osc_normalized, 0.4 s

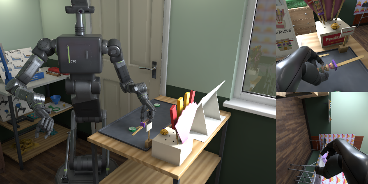R 600 -119 134, 72 -19 -67, 38 91 15, 22, tips 15 21 125, 15 73 126, 6 43 74, -10 40 66, -21 39 60. L 350 423 79, 43 -27 -86, -53 -85 0, 13, tips 15 -26 124, 15 -65 126, 6 -44 69, -10 -41 62, -22 -40 56. Base. Camera 1742 286 789, -94 6 -35, 6 100 2

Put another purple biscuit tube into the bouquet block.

[0.000, 0.000, 0.000, 0.000, 0.000, 0.000, 0.55, 0.000, 0.000, 0.000, 0.000, 0.000, 0.000, 0.000, 0.000, 0.000, 0.000, 0.000, 0.000, 0.000, 0.000, 0.000, 0.035, 0.011, 0.045, 0.057, -0.002, -0.055, 1.00, 0.000, 0.000, 0.000, 0.000, 0.000, 0.000, 0.000, 0.000, 0.000, 0.000, 0.000, 0.000, 0.000, 0.000, 0.000, 0.000, 0.000, 0.000]
